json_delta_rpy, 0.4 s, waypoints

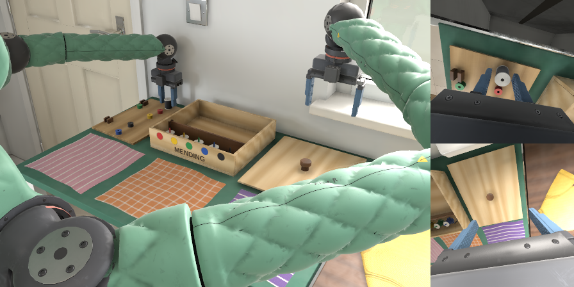R 828 -320 233, 0 0 -100, 0 -100 0, 110. L 967 331 35, 0 0 -100, 0 -100 0, 44. Base. Camera -142 -595 671, 73 47 -50, 54 -84 0

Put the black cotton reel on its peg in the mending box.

{"right": {"position": {"x": -0.2, "y": -0.1, "z": 0.0}}, "left": {"position": {"x": -0.2, "y": -0.1, "z": -0.2}, "grip": 0.36}, "base": {"forward": 0.1, "left": -0.1, "turn_left": 0.0}}
